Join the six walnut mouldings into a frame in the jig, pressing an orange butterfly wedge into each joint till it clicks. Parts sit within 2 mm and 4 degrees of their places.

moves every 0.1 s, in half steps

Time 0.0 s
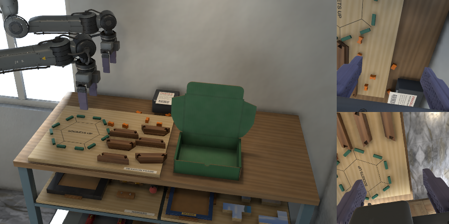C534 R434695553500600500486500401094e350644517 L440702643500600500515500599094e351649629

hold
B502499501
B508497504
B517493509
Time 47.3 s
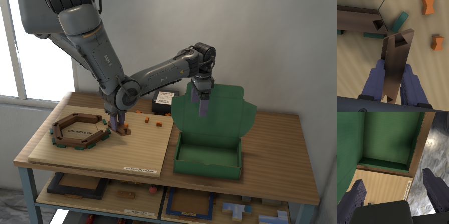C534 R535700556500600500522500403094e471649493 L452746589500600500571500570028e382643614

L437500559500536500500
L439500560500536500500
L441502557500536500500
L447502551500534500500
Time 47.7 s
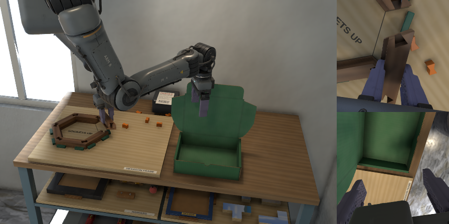C534 R535700556500600500522500403094e471649493 L440747601500600500586500551028e377634627

L461508539500528500500
L477512523502520501500
L490512508502510501500
L497508501
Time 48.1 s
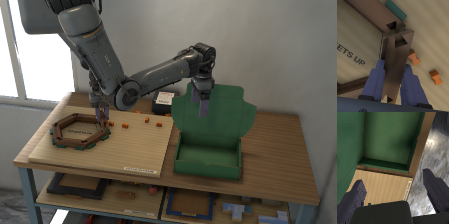C534 R535700556500600500522500403094e471649493 L434749606500600500593500537028e377630633

L499504502
hold
hold
hold
L500510500
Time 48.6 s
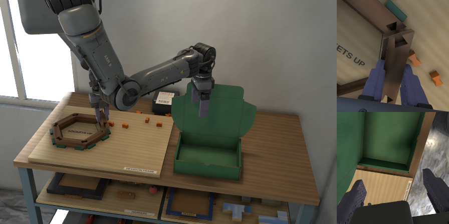C534 R535700556500600500522500403094e471649493 L434749606500600500593500537028e377630633

L498520499
L498522499
L498518499
L496512499
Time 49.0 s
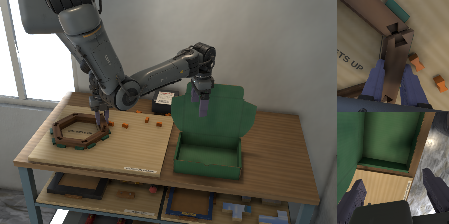C534 R535700556500600500522500403094e471649493 L434754606500600500593500537028e379632632

L492508497
L495510497
L498514499
L502514501
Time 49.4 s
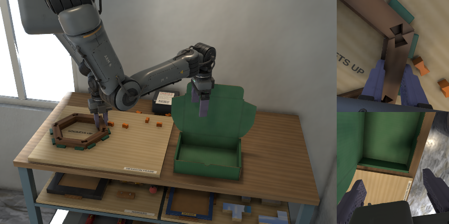C534 R535700556500600500522500403094e471649493 L433756606500600501593500537028e379633631

L504510501498500499510
L502506501500500500506
hold
L502500501500500500500
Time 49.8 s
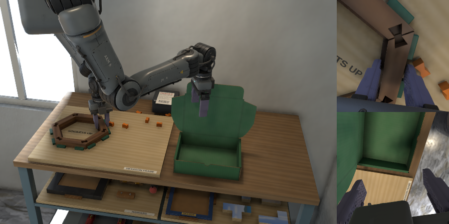C534 R535700556500600500522500403094e471649493 L433758606500600500593500537038e380634630

hold
L500500500
hold
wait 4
L500486500
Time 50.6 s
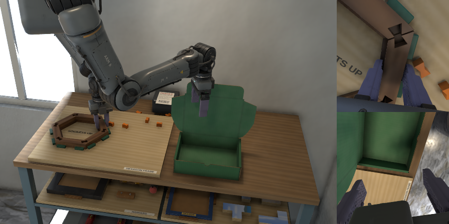C534 R535700556500600500522500403094e471649493 L433758606500600500593500537034e380634630

L504474501500502500506
L517468504500506500500
L535466505500510500500
L563478507500516500500
